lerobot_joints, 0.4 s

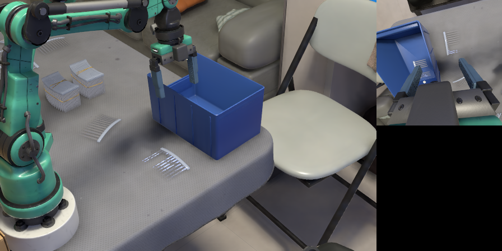R joints -50 18 106 -10 93 96, 243 244 163, 10 -15 -98, -72 -69 4, 76. Camera 362 -712 783, -8 79 -60, 100 8 -3
{"j1.pos": -50.3, "j2.pos": 17.7, "j3.pos": 106.1, "j4.pos": -10.0, "j5.pos": 93.1, "j6.pos": 95.9, "grip.pos": 100}

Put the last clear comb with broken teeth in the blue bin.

{"j1.pos": -61.1, "j2.pos": 18.1, "j3.pos": 134.4, "j4.pos": -32.8, "j5.pos": 100.4, "j6.pos": 103.5, "grip.pos": 100}
